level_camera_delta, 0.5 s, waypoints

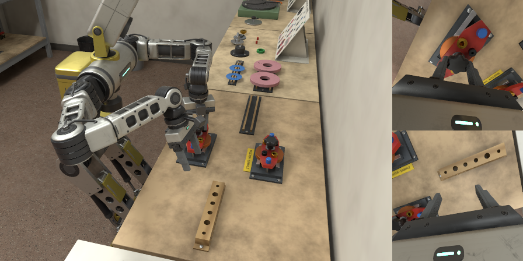R -6 687 870, 32 94 -13, -36 0 -93, 80. L 14 739 1122, 0 100 0, 97 0 23, 43. Base. Camera 1639, 1 56 83, 100 -1 0

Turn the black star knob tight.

R500500500 L499500500500500500524 B500500500
